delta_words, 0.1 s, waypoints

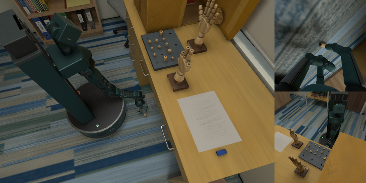R 11 1468 587, 29 82 -49, 41 -57 -71, 38, tips 0 30 106, 22 13 153, -22 13 153. Base. Camera 1512, -3 87 48, 100 3 0

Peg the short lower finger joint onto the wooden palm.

R right 4 down 8 near 3 tipaway 0 close 1t500499500i500501500m500499500 B500500500
